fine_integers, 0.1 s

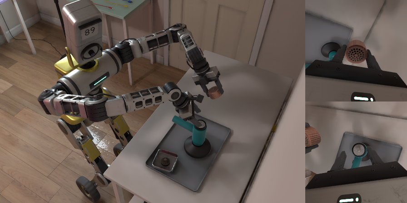R 556 156 1026, 39 41 -82, 62 -78 -9, 64. L 533 320 1039, 53 11 -84, 79 30 54, 57. Base. Camera 971 -577 2007, -47 50 -73, 75 66 -3
55558,15640,102608,-26199,-8714,-7600,6384,53321,31952,103904,15512,21957,5807,5717,0,0,0

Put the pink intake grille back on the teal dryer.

52673,14550,102713,-26406,-6540,-6881,6576,53307,31936,103924,15510,21958,5816,4597,-16,-1,0
